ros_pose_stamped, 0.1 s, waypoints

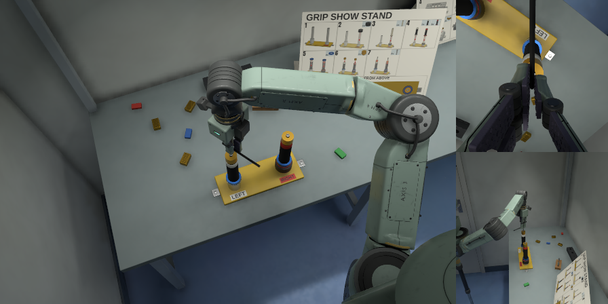R 645 170 1060, 0 0 -100, -55 84 0, 4. Base. Camera 190 281 1893, 47 -10 -88, -32 -94 -6
pose: {position: {x: 0.6454, y: 0.1704, z: 1.0596}, orientation: {x: 0.287, y: -0.958, z: -0.001, w: 0.000}}
gripper: {position: 0.0039}
base: {forward: 0.0000, left: 0.0000, turn_left: 0.000}

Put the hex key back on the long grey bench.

pose: {position: {x: 0.6585, y: 0.1751, z: 1.0736}, orientation: {x: 0.320, y: -0.947, z: -0.002, w: -0.009}}
gripper: {position: 0.0000}
base: {forward: 0.0003, left: 0.0002, turn_left: 0.000}
